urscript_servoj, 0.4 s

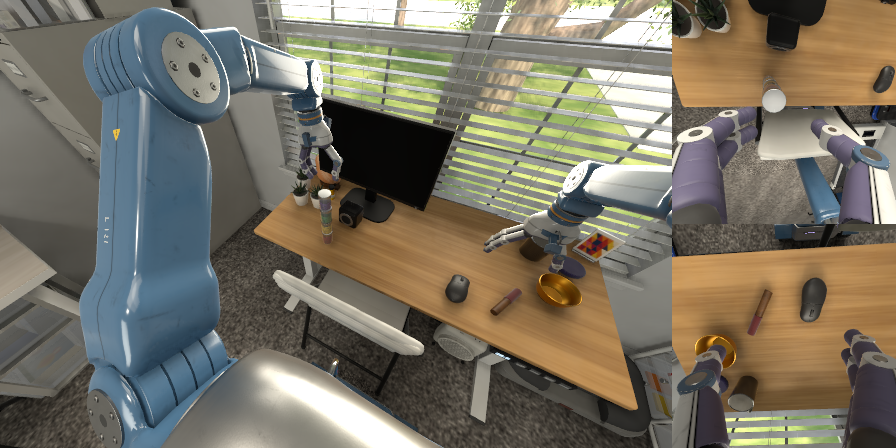R joints 128 0 66 0 -60 -90, 659 -225 216, 0 0 -100, 0 100 0, 126, tips 0 -75 146, 12 74 147, -12 74 147. L joints 143 19 72 -5 -71 80, 605 328 322, -1 -17 -99, 0 -99 17, 60, tips 0 39 146, 12 -38 147, -12 -38 147. Torso joints 679. Camera 148 38 714, 58 32 -75, 47 -88 -1
servoj([2.2260, -0.0001, 1.1549, 0.0000, -1.0557, -1.5706]) # right
rq_move(0) # right
set_thumb([0.000, -0.075, 0.146]) # right
set_index([0.012, 0.074, 0.147]) # right
set_middle([-0.012, 0.074, 0.147]) # right
servoj([2.5003, 0.3249, 1.2550, -0.0928, -1.2472, 1.4049]) # left
rq_move(134) # left
set_thumb([0.000, 0.039, 0.146]) # left
set_index([0.012, -0.038, 0.147]) # left
set_middle([-0.012, -0.038, 0.147]) # left
set_torso([0.679])

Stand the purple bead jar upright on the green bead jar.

halt
